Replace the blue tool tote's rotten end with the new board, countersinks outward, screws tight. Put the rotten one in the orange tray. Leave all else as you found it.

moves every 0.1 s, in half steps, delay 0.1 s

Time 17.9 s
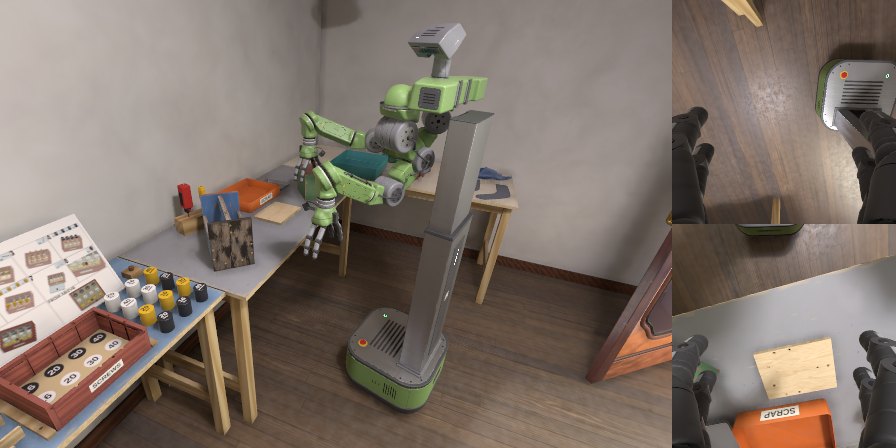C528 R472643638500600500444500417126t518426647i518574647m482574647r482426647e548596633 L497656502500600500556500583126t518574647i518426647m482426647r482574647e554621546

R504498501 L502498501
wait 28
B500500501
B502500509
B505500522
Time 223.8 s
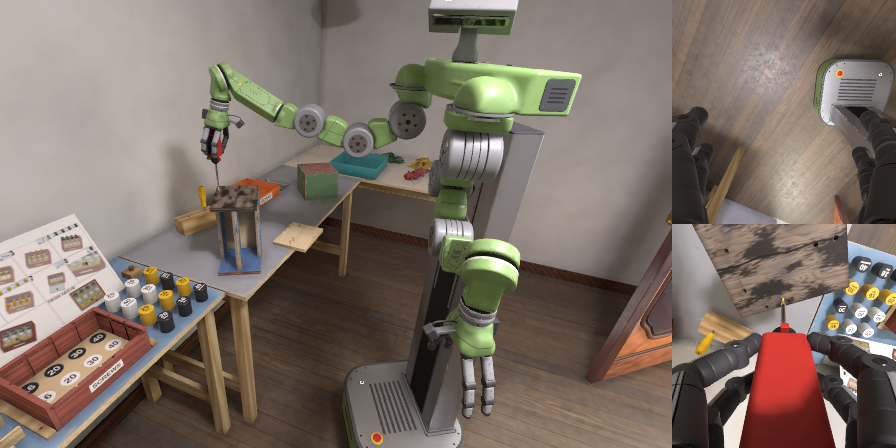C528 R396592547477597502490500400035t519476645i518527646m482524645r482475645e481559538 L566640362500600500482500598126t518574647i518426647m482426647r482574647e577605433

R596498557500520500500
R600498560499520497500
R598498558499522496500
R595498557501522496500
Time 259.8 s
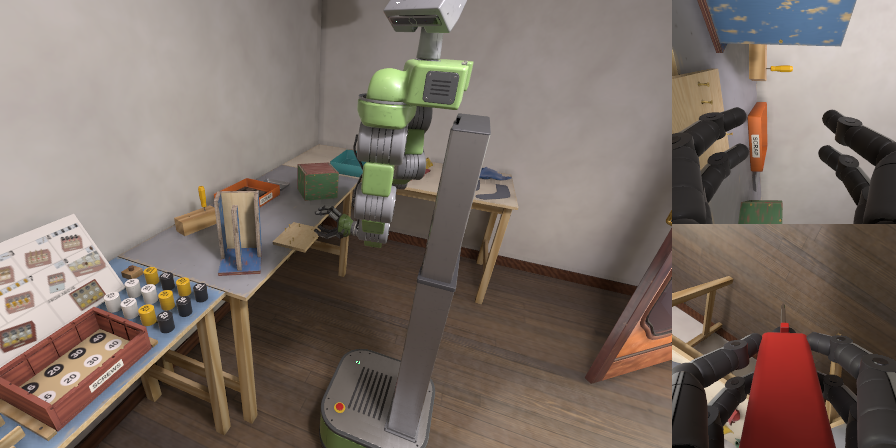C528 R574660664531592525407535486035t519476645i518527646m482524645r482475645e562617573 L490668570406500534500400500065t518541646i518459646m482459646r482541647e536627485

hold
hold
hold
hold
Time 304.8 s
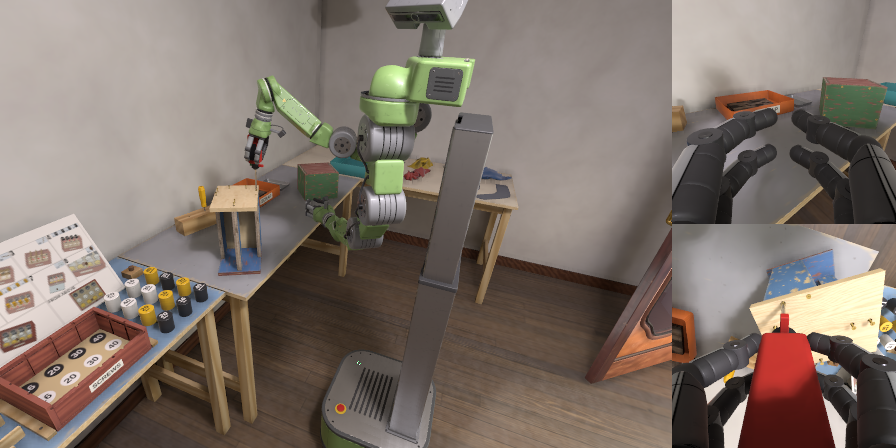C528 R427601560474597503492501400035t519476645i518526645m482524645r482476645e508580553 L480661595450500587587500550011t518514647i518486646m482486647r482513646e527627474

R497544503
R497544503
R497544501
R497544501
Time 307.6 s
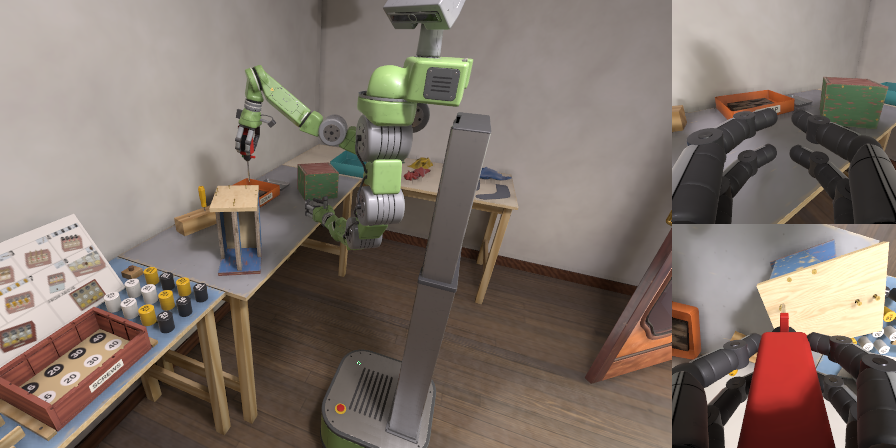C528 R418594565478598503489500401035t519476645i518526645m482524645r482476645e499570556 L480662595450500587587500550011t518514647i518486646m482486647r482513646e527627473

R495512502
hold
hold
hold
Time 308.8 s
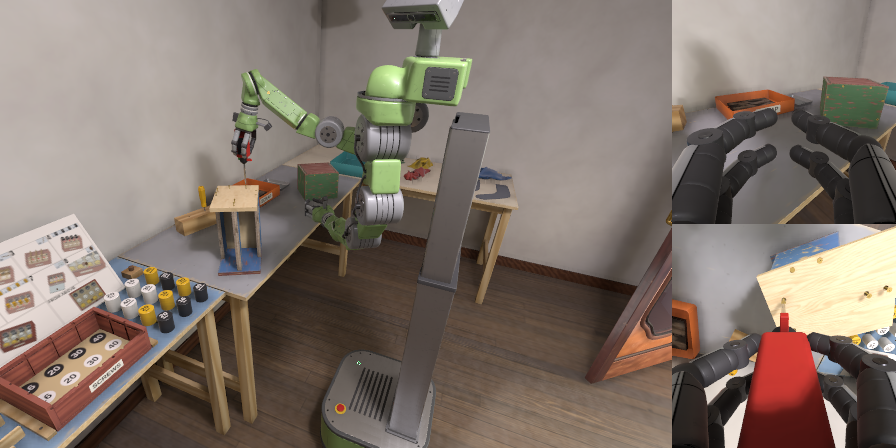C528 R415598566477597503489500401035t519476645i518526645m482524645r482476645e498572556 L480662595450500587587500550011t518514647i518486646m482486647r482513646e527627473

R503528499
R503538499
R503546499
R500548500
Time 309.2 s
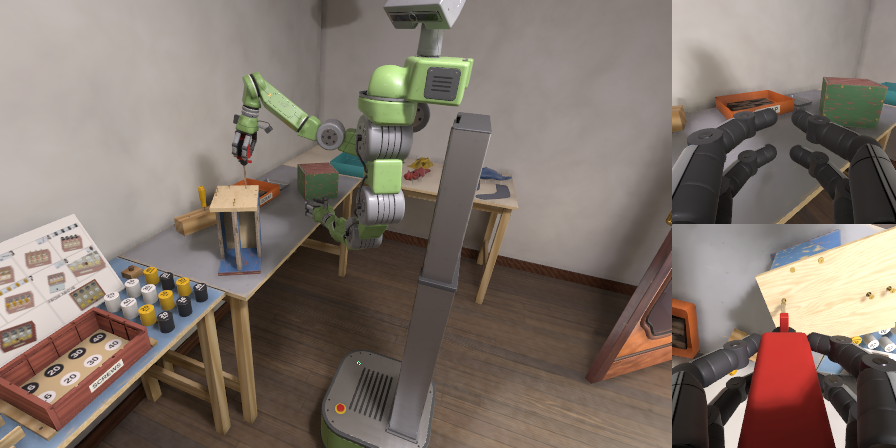C528 R415599566476597503489501401035t519476645i518526645m482524645r482476645e498574556 L480662595450500587587500550011t518514647i518486646m482486647r482513646e527627474

hold
R497548503
R497550503
R497550501
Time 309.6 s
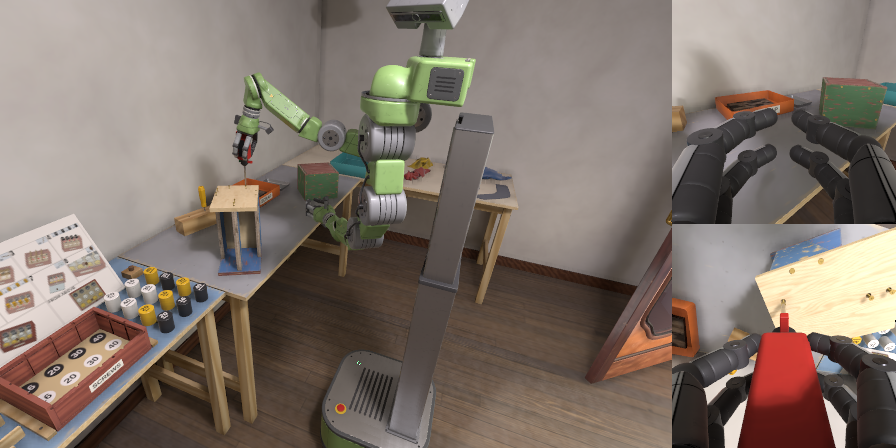C528 R416600565475597503489501401035t519476645i518526645m482524645r482476645e498575556 L480661594450500587587500550011t518514647i518486646m482486647r482513646e527627474

hold
hold
hold
hold
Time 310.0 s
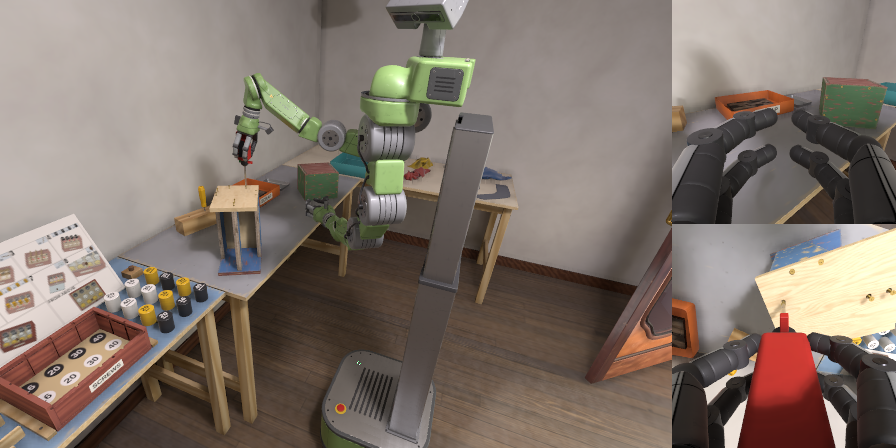C528 R416600565475597503489501401035t519476645i518526645m482524645r482476645e498575556 L480661595450500587587500550011t518514647i518486646m482486647r482513646e527627474

R497548501
R497548501
hold
R497548501
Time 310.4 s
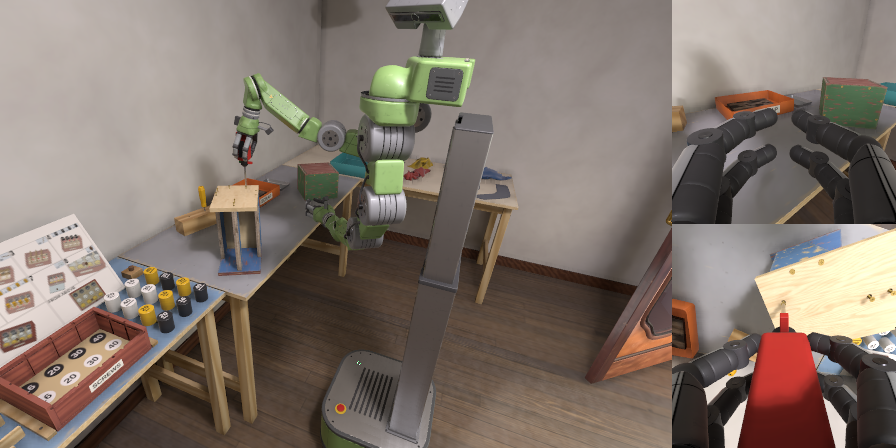C528 R416600565475597503489501401035t519476645i518526645m482524645r482476645e498576556 L480661595450500587587500550011t518514647i518486646m482486647r482513646e527627474

hold
hold
R497548501
hold
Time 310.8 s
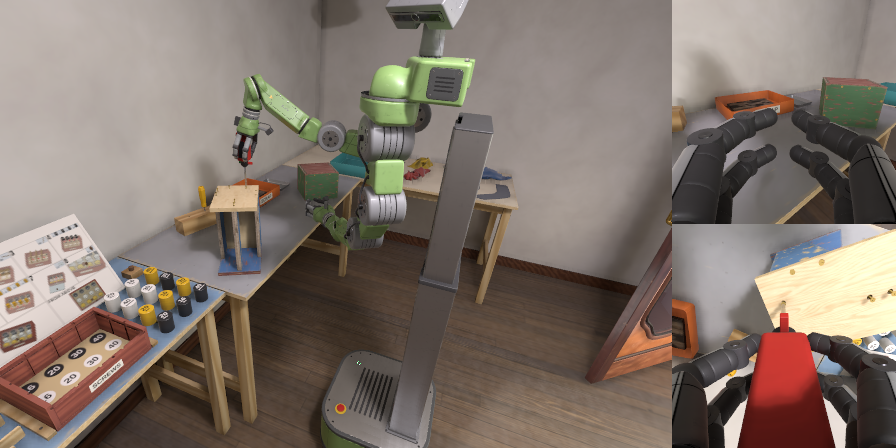C528 R416601565475597503489501401035t519476645i518526645m482524645r482476645e498576556 L480661595450500587587500550011t518514647i518486646m482486647r482513646e527627474

hold
R497548501
hold
hold
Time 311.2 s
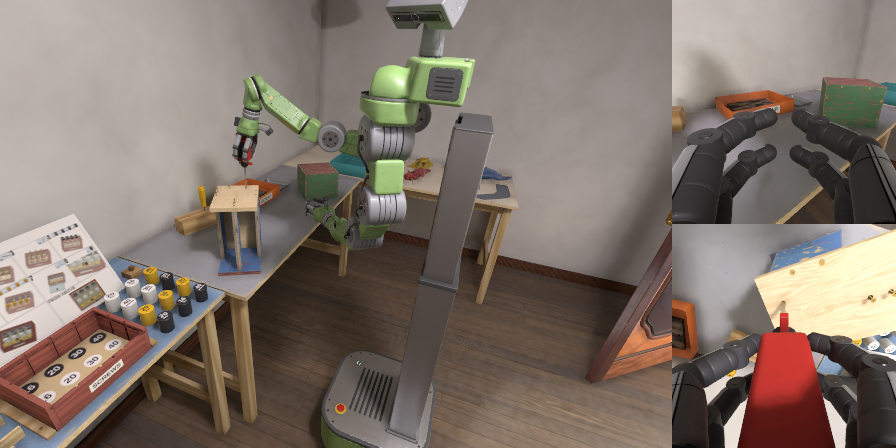C528 R416601565475597503489501401035t519476645i518526645m482524645r482476645e498576556 L480661595450500587587500550011t518514647i518486646m482486647r482513646e527627474

hold
hold
hold
R499544502
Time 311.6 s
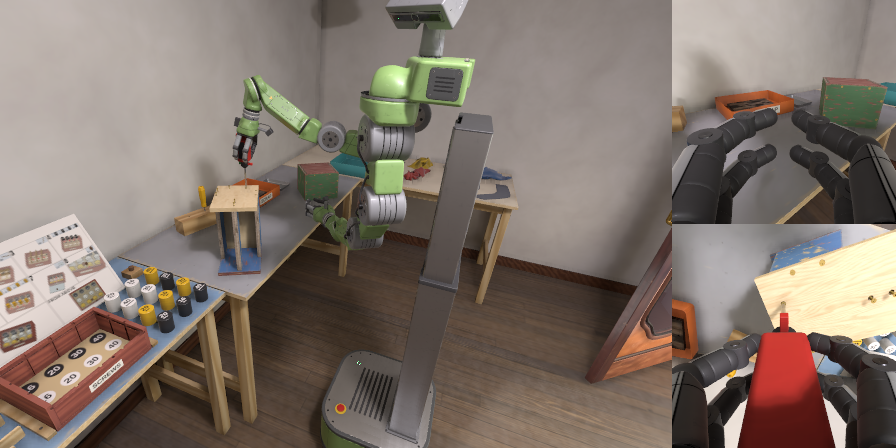C528 R416602565475597503490501401035t519476645i518526645m482524645r482476645e498576556 L480661595450500587587500550011t518514647i518486646m482486647r482513646e527627474

R499544502
R497544501
R497544501
hold
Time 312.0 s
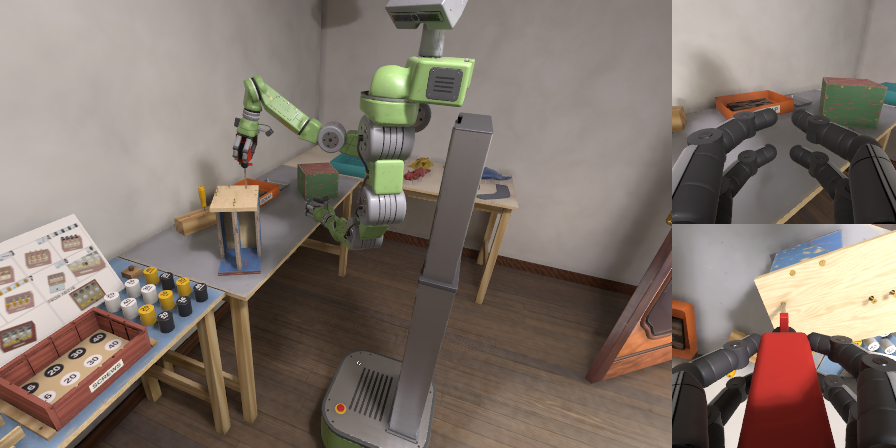C528 R416602565475597503490501401035t519476645i518526645m482524645r482477645e498577556 L480661595450500587587500550011t518514647i518486646m482486647r482513646e527627474

hold
R499544502
hold
hold
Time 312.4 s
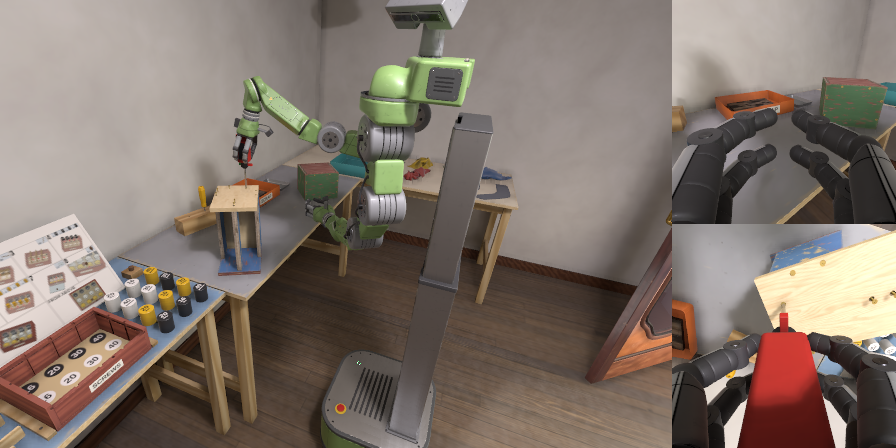C528 R416602565475597503490501400035t519475645i518526645m482524645r482477645e498577556 L480661595450500587587500550011t518514647i518486646m482486647r482513646e527627474

R499544502
hold
hold
hold
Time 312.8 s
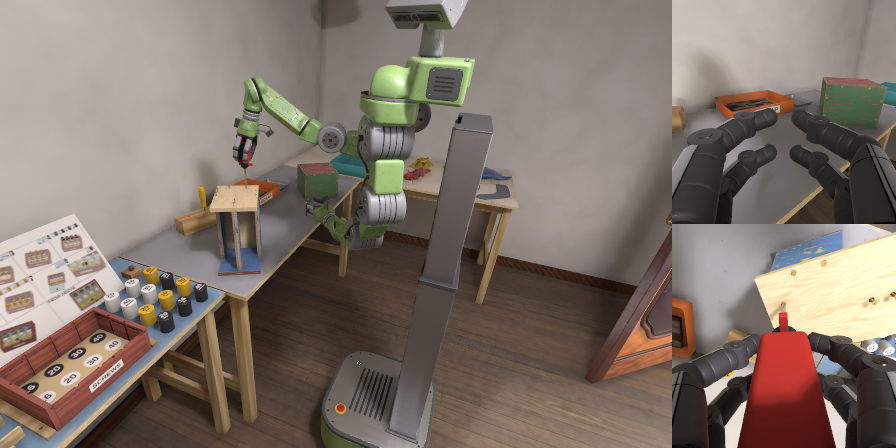C528 R416602565475597503492501400035t519475645i518526645m482524645r482478645e498577556 L480661595450500587587500550011t518514647i518486646m482486647r482513646e527627474

hold
hold
hold
hold
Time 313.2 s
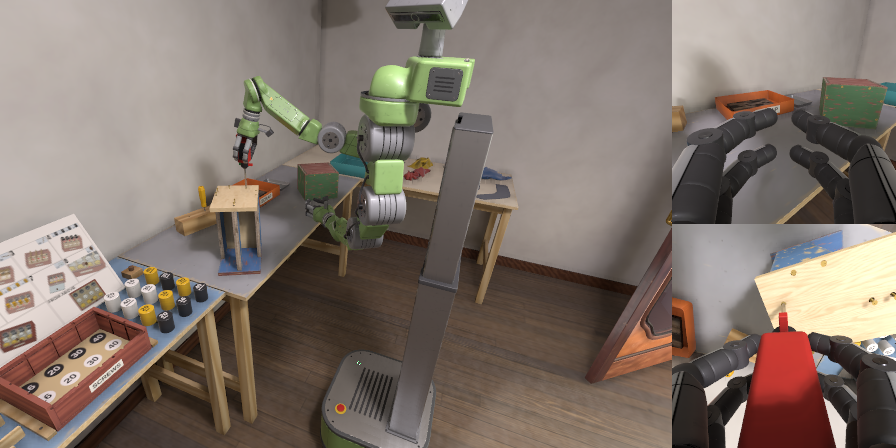C528 R416602565475597503492501400035t519475645i518526645m482524645r482478645e498577556 L480661595450500587587500550011t518514647i518486646m482486647r482513646e527627474

hold
hold
hold
R499524502 L495494483506494500500
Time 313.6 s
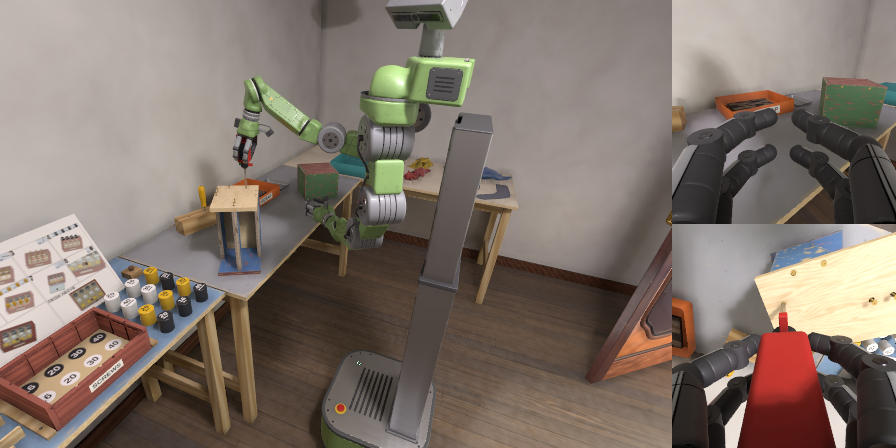C528 R416602565475597503492501400035t519475645i518526645m482524645r482478645e498577556 L480661595450500587587500550011t518514647i518486646m482486647r482513646e527627474

R499500502 L496486463512488502500
R500468511498510499500 L495476437520482505500
R507440524501512504500 L495464418527476507500
R516438550504518512500 L493458404529472508500
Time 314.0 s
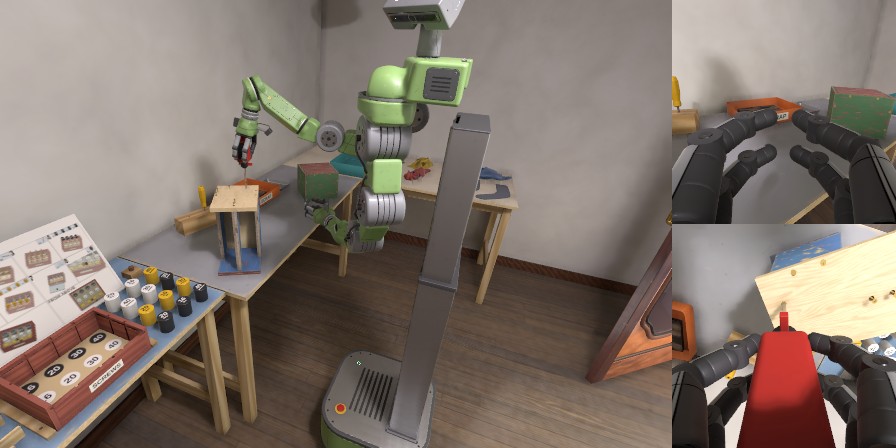C528 R415601566477597502489500401035t519476645i518526645m482524645r482478645e498575557 L479659588444493583583497556011t518514647i518486646m482486647r482514646e528628469

R524466570505524515500 L488458400529472508500
R520486571505524515500 L477458403529470508500
R512492555504518512500 L466460403527470507500
R505498529 L459462405526470505500
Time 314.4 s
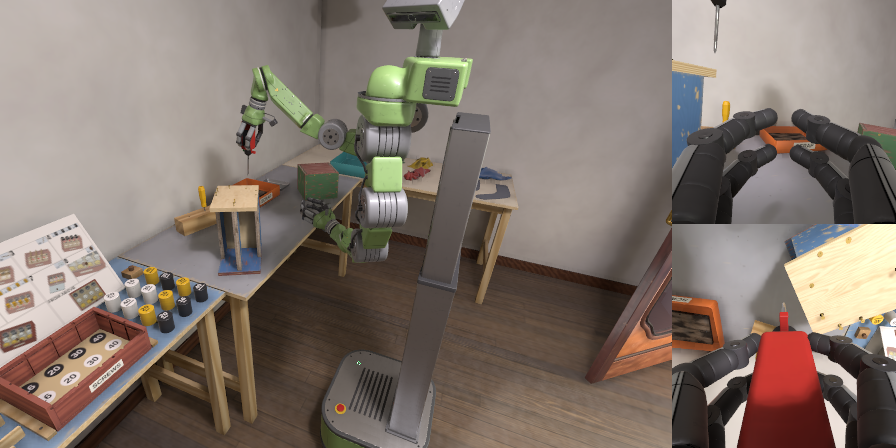C528 R418592579468594509475501403035t519476645i518526645m482524645r482477645e501575561 L475649567430475567571488569011t518514647i518486646m482486647r482514646e530629458

L455462404525468507500
R501498498500502500500 L456460402527468507500
R503496497 L458458403527468507500
L460460403525468507500
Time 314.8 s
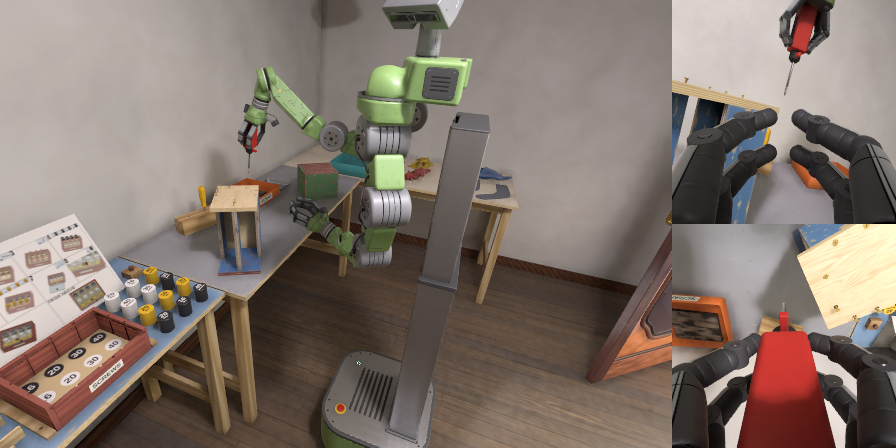C528 R418593583467594511471501404035t519476645i518526645m482524645r482477645e501577562 L467642550421464549558479579011t518514647i518486646m482486647r482514646e532629452

L459460405525468509500
L457460404525470509500
L457460406524470511500
L457462404524468511500
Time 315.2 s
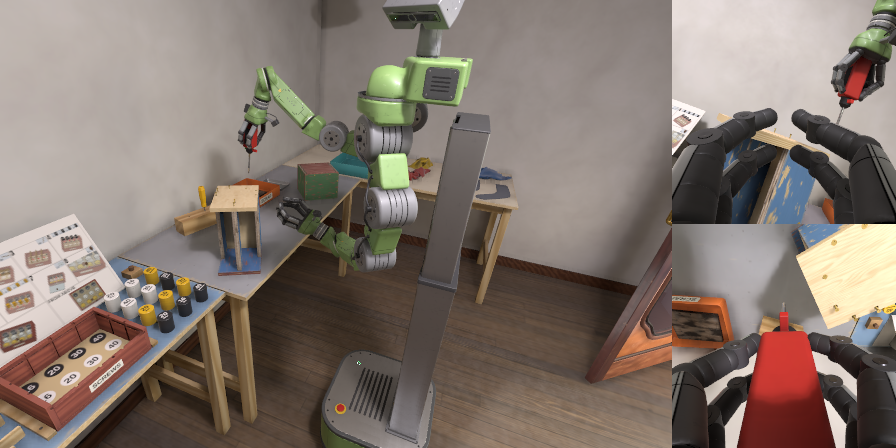C528 R418592583466594511470501405035t519476645i518526645m482524645r482477645e501577562 L456632526414453521540466585011t518514647i518486646m482486647r482514646e534629448

L458464403524468511500
L459464401525468509500
L458464403524468511500
L458466403522468510500
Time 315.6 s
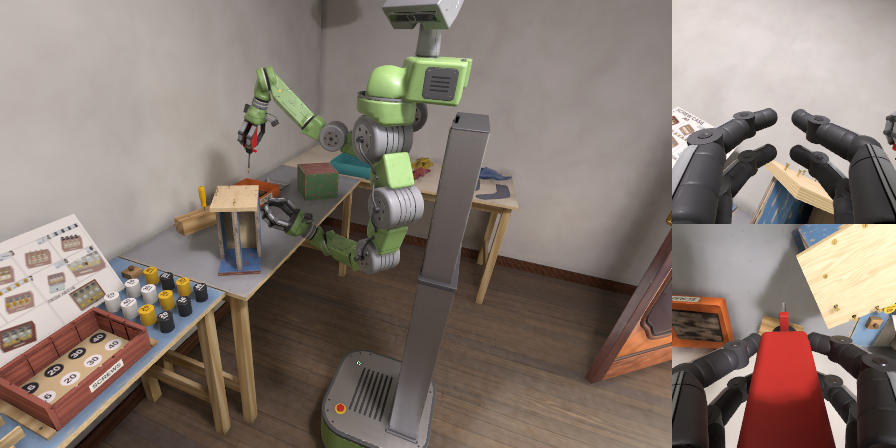C528 R417593583467594511470501404035t519476645i518526645m482524645r482477645e501577562 L448626508416446498526456586011t518514647i518486646m482486647r482514646e536628448

L456468402522470510500
L457470400522470510500
L455472399522470510500
L454474401522470510500
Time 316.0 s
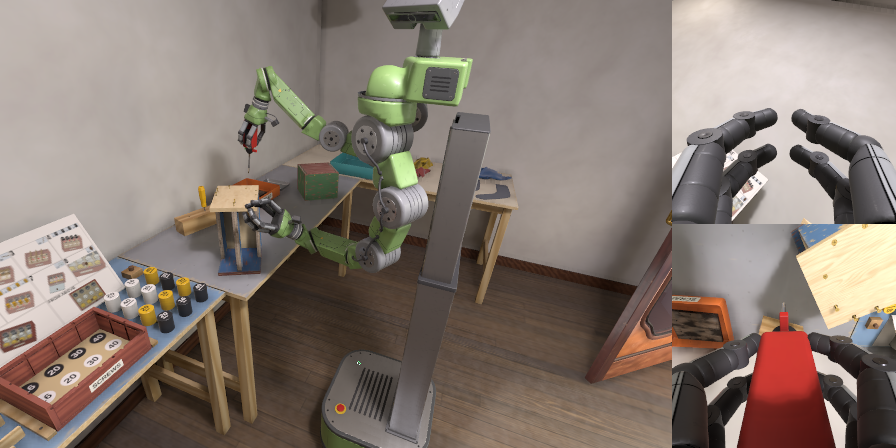C528 R418593583466594511470501404035t519476645i518526645m482524645r482477645e501577562 L438618485424443469510443581011t518514647i518486646m482486647r482514646e536629451

L452478401523472508500
L451482398523474508500
L451484398523476506500
L450488400524478504500
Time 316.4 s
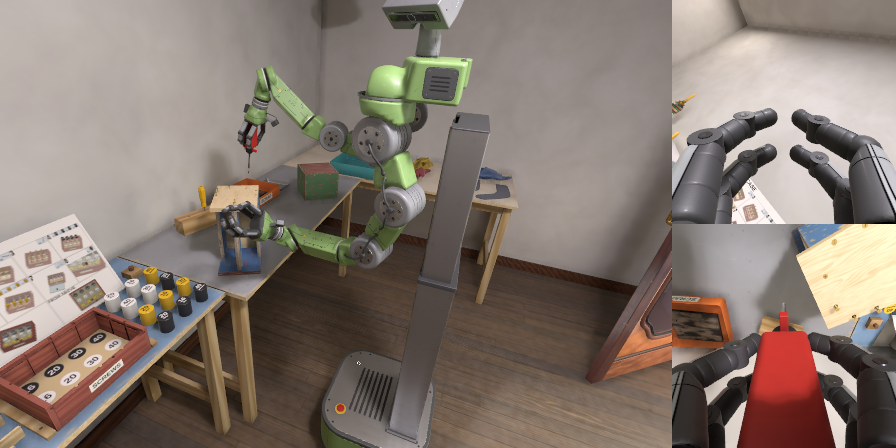C528 R418593583466594511470501404035t519476645i518526645m482524645r482477645e501577562 L428614463436445446499431572011t518514647i518486646m482486647r482514646e531629456

L450490400524480504500
L449494399526484505500
L449496399528486506500
L447498399530488504500
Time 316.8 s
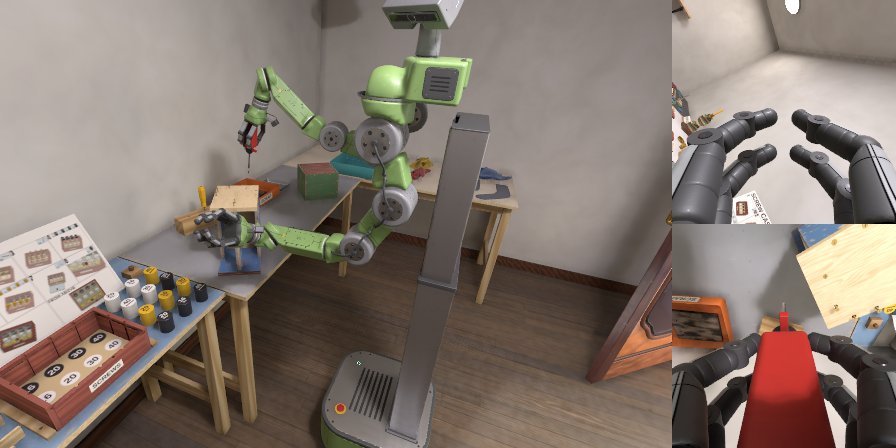C528 R418593583466594511470501404035t519476645i518526645m482524645r482477645e501577562 L418612442447453430492420559011t518514647i518486646m482486647r482514646e522628459

L447500399531488502500
L449500399533490503500
L449500404532492505500
L458500420526494505500
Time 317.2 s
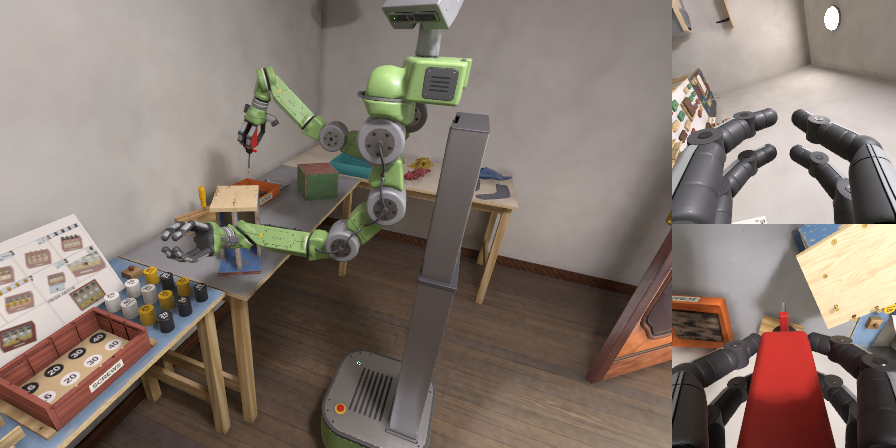C528 R417593583466594511470501404035t519476645i518526645m482524645r482477645e501577562 L406613420455468417491409540011t518514647i518486646m482486647r482514646e511626459

L470500441520496503500
R504496499 L485498469
L497496490504500499500
hold
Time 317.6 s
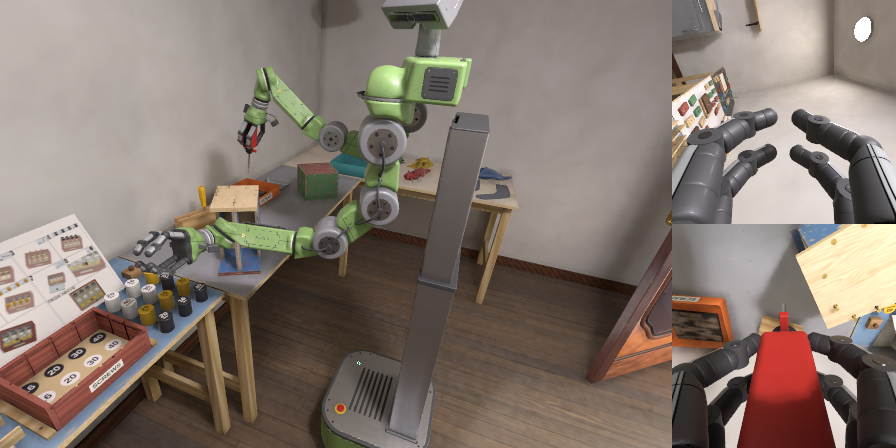C528 R417593583466594511470501405035t519476645i518526645m482524645r482477645e502577562 L399614407459478411492404527011t518514647i518486646m482486647r482514646e503623458

L504498501
hold
hold
R504498501
L504498501
